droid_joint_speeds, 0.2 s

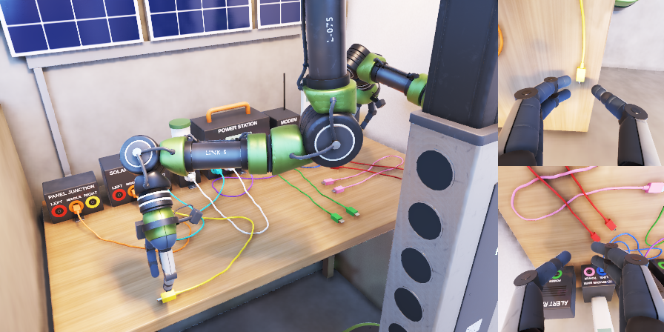R joints -11 -11 113 -41 -98 -83, 420 -234 131, 17 0 -99, 0 100 0, 29, tips 0 -24 145, 12 23 146, -12 23 147. L joints 62 -13 103 -38 -104 -66, 150 500 63, 0 7 -100, -100 1 0, 30, tips 0 25 146, 12 -23 147, -12 -22 147. Torso joints 734. Base. Camera -448 605 584, 80 -40 -45, -47 -88 -4

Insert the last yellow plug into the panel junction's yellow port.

[0.00, 0.00, 0.00, 0.00, 0.00, 0.00, 0.77, 0.000, 0.000, 0.000, 0.000, 0.000, 0.000, 0.000, 0.000, 0.000, -0.04, -0.03, -0.21, 0.01, 0.24, 0.08, 0.76, 0.000, 0.000, 0.000, 0.000, 0.000, 0.000, 0.000, 0.000, 0.000, 0.000, 0.000, 0.000, 0.00]
